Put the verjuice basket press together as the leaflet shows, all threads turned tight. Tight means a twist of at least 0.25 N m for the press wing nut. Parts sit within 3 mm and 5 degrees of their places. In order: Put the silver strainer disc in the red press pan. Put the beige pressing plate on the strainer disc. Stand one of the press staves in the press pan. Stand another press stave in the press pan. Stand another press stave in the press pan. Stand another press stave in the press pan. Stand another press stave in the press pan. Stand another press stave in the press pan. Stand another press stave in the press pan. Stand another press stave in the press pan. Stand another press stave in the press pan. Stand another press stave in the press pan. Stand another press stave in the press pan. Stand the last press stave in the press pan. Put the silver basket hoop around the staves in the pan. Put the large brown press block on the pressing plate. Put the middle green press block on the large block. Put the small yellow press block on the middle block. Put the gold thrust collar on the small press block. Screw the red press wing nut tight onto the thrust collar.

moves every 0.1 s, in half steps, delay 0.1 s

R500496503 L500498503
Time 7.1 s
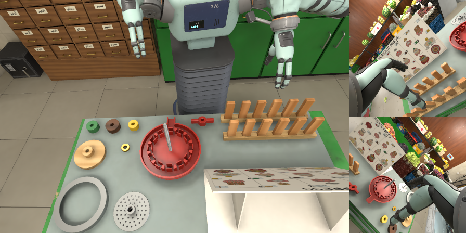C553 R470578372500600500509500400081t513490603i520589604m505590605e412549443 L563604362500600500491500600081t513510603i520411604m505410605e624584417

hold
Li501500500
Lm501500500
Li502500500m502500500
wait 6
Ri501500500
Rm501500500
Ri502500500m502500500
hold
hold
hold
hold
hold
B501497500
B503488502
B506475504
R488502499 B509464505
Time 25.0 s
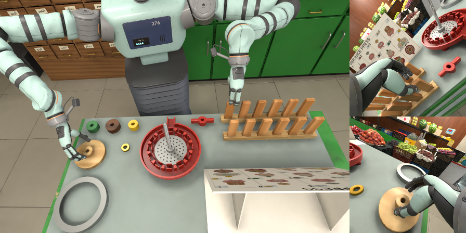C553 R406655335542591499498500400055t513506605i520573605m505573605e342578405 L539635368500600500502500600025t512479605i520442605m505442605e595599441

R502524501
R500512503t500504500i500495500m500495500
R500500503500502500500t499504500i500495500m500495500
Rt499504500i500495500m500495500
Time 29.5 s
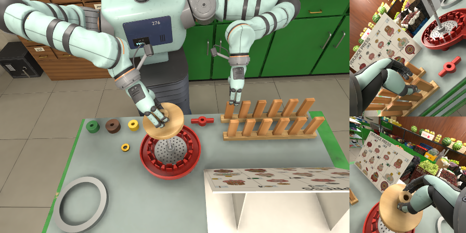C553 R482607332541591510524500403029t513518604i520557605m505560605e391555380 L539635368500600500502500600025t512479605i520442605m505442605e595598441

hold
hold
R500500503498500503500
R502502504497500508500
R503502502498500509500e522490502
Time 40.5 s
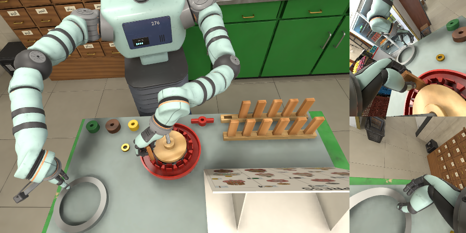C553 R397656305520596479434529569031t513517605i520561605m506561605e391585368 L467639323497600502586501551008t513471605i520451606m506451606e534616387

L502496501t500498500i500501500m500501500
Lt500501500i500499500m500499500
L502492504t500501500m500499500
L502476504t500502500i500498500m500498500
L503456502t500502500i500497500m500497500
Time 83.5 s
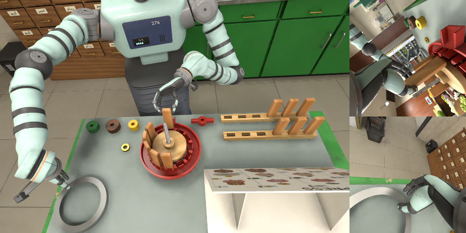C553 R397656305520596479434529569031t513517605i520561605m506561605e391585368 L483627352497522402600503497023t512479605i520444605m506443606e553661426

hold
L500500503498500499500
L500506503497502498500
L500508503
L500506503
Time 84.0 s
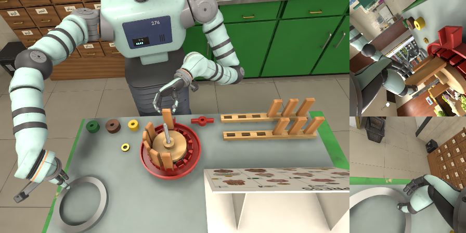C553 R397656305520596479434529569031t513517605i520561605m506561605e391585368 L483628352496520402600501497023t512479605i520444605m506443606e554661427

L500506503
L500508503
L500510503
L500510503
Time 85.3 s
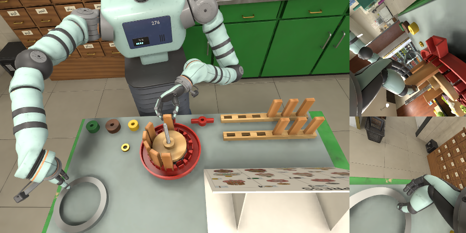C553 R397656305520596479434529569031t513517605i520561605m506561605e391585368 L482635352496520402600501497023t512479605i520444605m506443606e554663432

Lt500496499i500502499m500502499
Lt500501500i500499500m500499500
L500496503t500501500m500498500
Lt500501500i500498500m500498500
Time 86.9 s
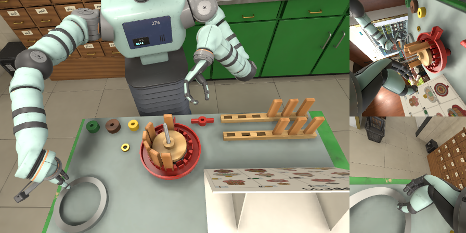C553 R398656305520596479434529569031t513517605i520561605m506561605e391586368 L513621357534558426590502543026t513480605i520442606m506441606e562649418

L598506511535450523500
L600506513535450527500
L600504513532450530500e554460532
L601506511528450532500e545472540
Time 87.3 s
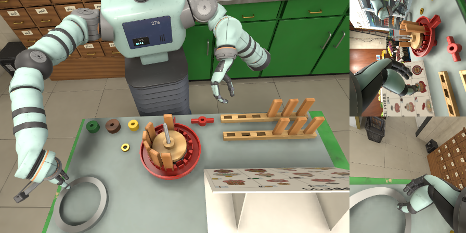C553 R398656305520596479434529569031t513517605i520561605m506561605e391585368 L535624360542581459568502573026t513480605i520442606m506441606e575638422

L601508511525450533500e541474545
L600506513521450535500e536480549
L601508514517450539500e527490549
L601510514513450541500e518502548
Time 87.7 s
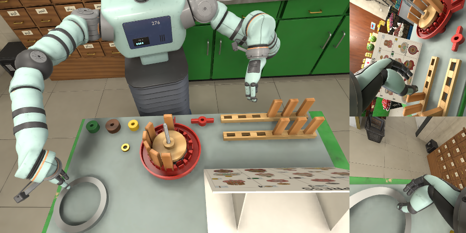C553 R398656305520596479434529569031t513517605i520561605m506561605e391585368 L557626363527596489536501593026t513480605i520442606m506441606e584633432

L598518514509454537500e509514543
L584544513506464528500e493540538
L563568511504476518500t500496500i500503500m500504500
L532564508499488507500t500494500i500506500m500506500
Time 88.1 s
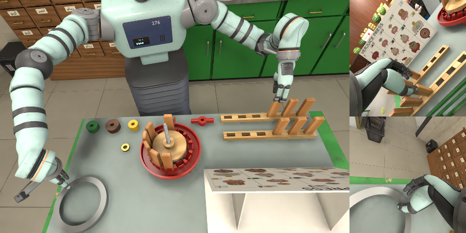C553 R398656305520596479434529569031t513517605i520561605m506561605e391586368 L576634366502600500505500600026t513480605i520442606m506441606e586636443

L508546503m500506500
L499522502t500494500i500506500m500506500
L496504502t500494500i500506500m500506500
Lt500494500i500506500m500506500
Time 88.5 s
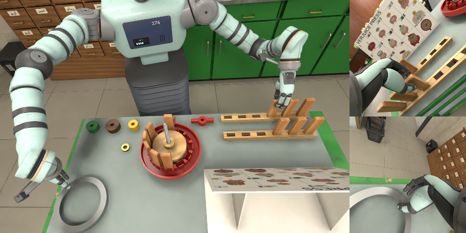C553 R398656305520596479434529569031t513517605i520561605m506561605e391585368 L579643367500600500502500600012t513473605i520449606m506449606e582645447

Lt500499499i500506499
L499498502t500494498i499502499m499502498
L499496502t501491497i499502499m499503498
L499480502t501490497
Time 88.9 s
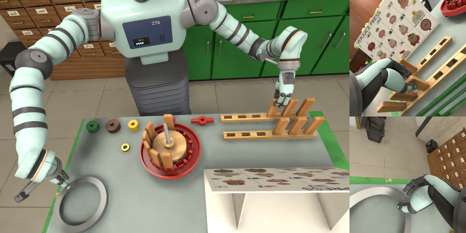C553 R398656305520596479434529569031t513517605i520561605m506561605e391586368 L579643367500600500502500600009t513473605i520452606m506451606e582645447

L496460499e512474484
L477438490500498500500i500503499e518456468
L453426478500494500500e520438455
L426438462500488500500e510440439
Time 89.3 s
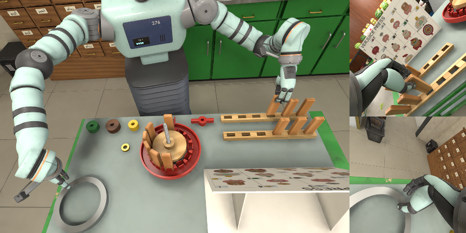C553 R398655305520596479434529569031t513517605i520561605m506561605e391585368 L574631364500600500500500600008t513471605i520450606m505451606e587635441

L401460448500482500500e492452423
L389474440499480502500e478460411
L386480441499482502500e465464406
L386482441499482502500e452466403
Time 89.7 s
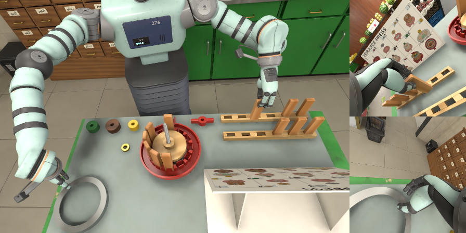C553 R398656305520596479434529569031t513517605i520561605m506561605e391586368 L552625351501600501486499599008t513471605i520450606m505451606e583624423

L386480441499480502500e440466402
L386480441497480500500t500493498i499504498m500504498e428466405
L385482442497480500500e418466410
L385482442499480502500e406466416
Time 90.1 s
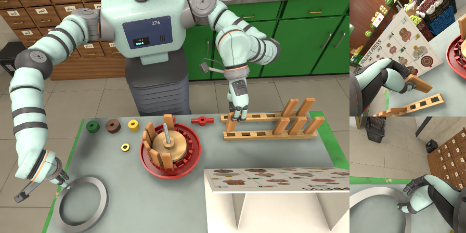C553 R398656305520596479434529569031t513517605i520561605m506561605e391585368 L531622339501600501473499596008t513471605i520451605m505451606e573618407

L386482441499482502500e397466424
L386482441497482500500e387466434
L387486444497482500500e381470444
L394502450497484500500
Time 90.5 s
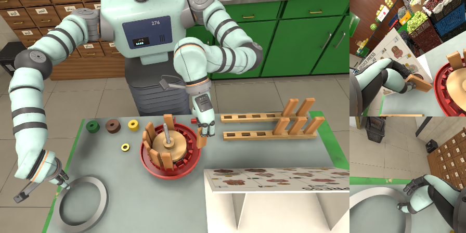C553 R397656305520596479434529569031t513517605i520561605m506561605e391585368 L506619325501600501459499591008t513471605i520451605m506451606e552609391

L411520458497488500500
L447528476
L481528495
L498518503499500502500
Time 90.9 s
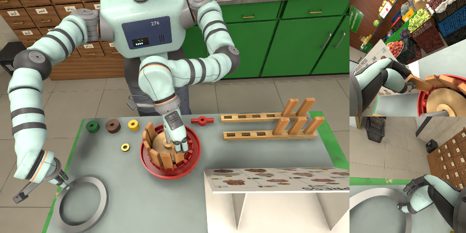C553 R397656305520596479434529569031t513517605i520561605m506561605e391585368 L491624317501600501452500588008t513471605i520451605m506451606e532606384

L502506504499500502500
hold
hold
hold
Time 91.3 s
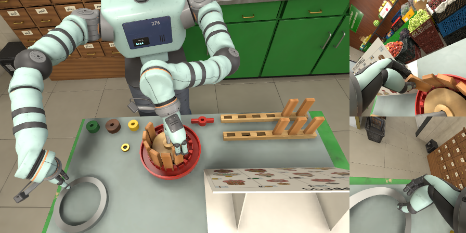C553 R397656305520596479434529569031t513517605i520561605m506561605e391585368 L491626317500600500452500588008t513471605i520451605m506451606e532608385

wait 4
L502496504
hold
hold
L503498505
L503500505
L503500505498500499500
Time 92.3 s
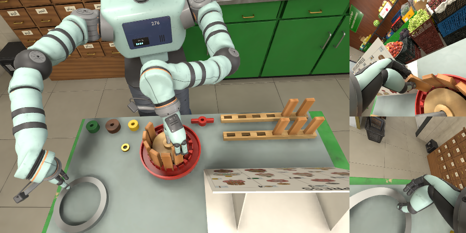C553 R397656305520596479434529569031t513517605i520561605m506561605e391585368 L491626317500600500452500588008t513471605i520451605m506451606e532608385

L503502505
L502508504
L502514504
L502518504
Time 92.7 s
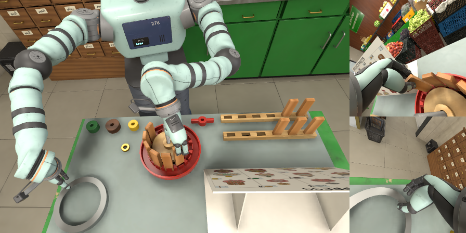C553 R397656305520596479434529569031t513517605i520561605m506561605e391585368 L491627317501600499452501588008t513471605i520451605m506451606e533609385

L502520504
L502520504
L502518504
L500510503
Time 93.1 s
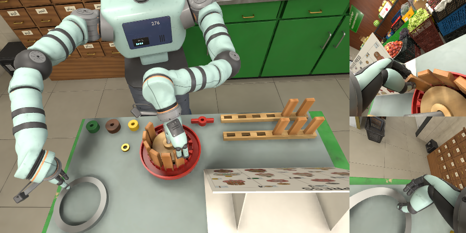C553 R397656305520596479434529569031t513517605i520561605m506561605e391585368 L491632317501600499452501588008t513471605i520451605m506451606e534612386

hold
hold
L502496504t501495499i499503500m500503499
Lt500498500i500501500m500501500
Lt500501500i500499500m500499500
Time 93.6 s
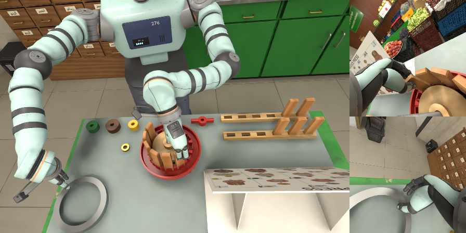C553 R397656305520596479434529569031t513517605i520561605m506561605e391585368 L491634317501600499452501588009t513472605i520451606m506451606e534613386

L502492504t500501500m500499500
L502480504t500502500i500498500m500498500
L505462504t500502500i500497500m500497500
L524446511500504500500t500505500i500494500m500493500
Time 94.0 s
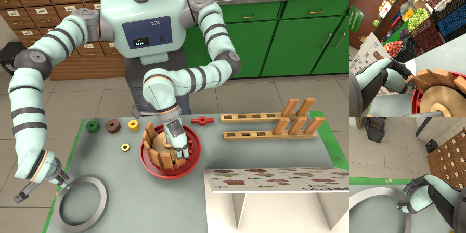C553 R397656305520596479434529569031t513517605i520561605m506561605e391585368 L491631317501600499452501588012t513474605i520449605m506449606e534612385

L551440520500506500500t500506500i500494500m500493500
L583458530500512500500i500495500
L607486539500518500500
L617502542502520501500
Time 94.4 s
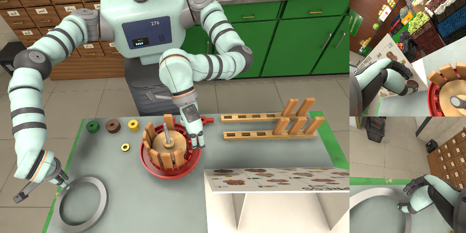C553 R397656305520596479434529569031t513517605i520561605m506561605e391585368 L508622323501600499460502592025t512479605i520442605m506442606e550610390

L620508541503520500500
L617510542503520500500e586538563
L615510542501522498500
L616510541500522500500
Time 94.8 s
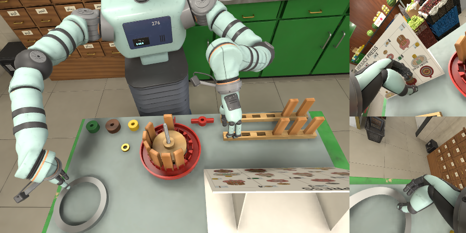C553 R398656305520596479434529569031t513517605i520561605m506561605e391585368 L531624330500600499473501596025t512480605i520442605m506442606e565616400

L616508541502520501500
L616508541503520500500e551522571
L616510541501520498500e541524568
L614516539501520498500e533522564
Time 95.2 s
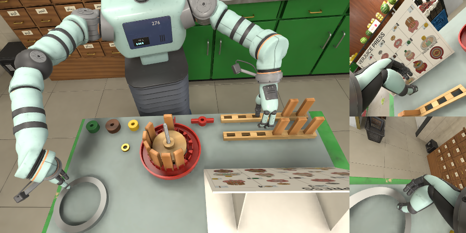C553 R398656305520596479434529569031t513517605i520561605m506561605e391585368 L556627339500600500490500599025t512480605i520442605m506442606e580621417

L607524539501518498500e525522558
L582544529500514500500e511534547
L551564520t500495500i500503500m500504500e498544534
L523558510501502498500t500493500i500506500m500506500e492538519
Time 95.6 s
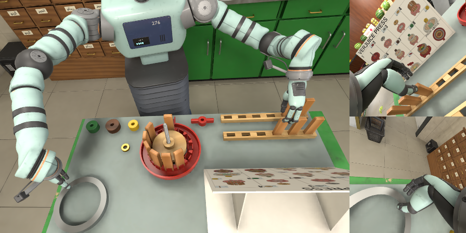C553 R398656306520596479434529569031t513517605i520561605m506561605e391585368 L577635346499600500502500600025t512480605i520442605m506442606e586627431

L505540504t500493500m500506500e489526507
L499518502t500493499i500506499m500507499
L496502502t500494499i500506499m500507499
L498498503t500494500i500505500m500506500
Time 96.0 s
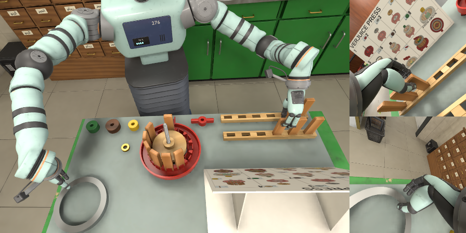C553 R398656305520596479434529569031t513517605i520561605m506561605e391585368 L579643347500600500502500600011t513472605i520449605m506449606e585633435

Lt500498499i499500500m500501499
Lt501494497i499500499m499502498
L499494502t501493497i499501499
L499480502t501492498i500503499m499504499
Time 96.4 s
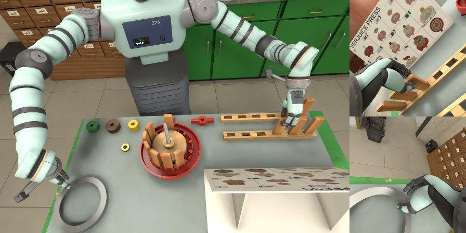C553 R398656305520596479434529569031t513517605i520561605m506561605e391585368 L579643347500600500502500600009t513471604i520449605m505450605e585633435

L496460502
L486436504
L469420506
L433430514
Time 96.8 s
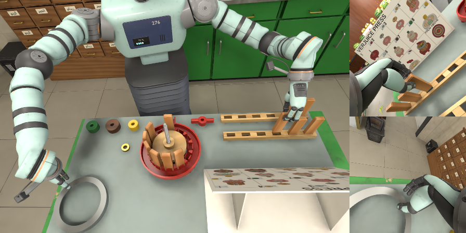C553 R398656305520596479434529569031t513517605i520561605m506561605e391585368 L577633347500600500502500600008t513471605i520449605m505450606e587628433

L398452519e499474476
L383474522e492486471
L379488521e488486467
L377494520e483484461
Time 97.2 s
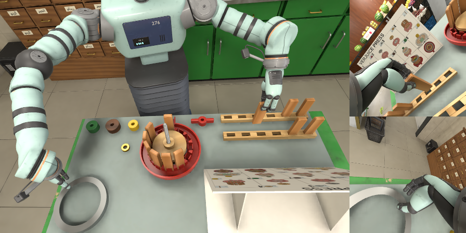C553 R398656305520596479434529569031t513517605i520561605m506561605e391585368 L556625350501600500502500600008t513471605i520449605m505450606e587621429

L376494522e476482450
L375496523500498503500e470478441
L375496523500492503500e461470433
L376496522500480500500e450454422
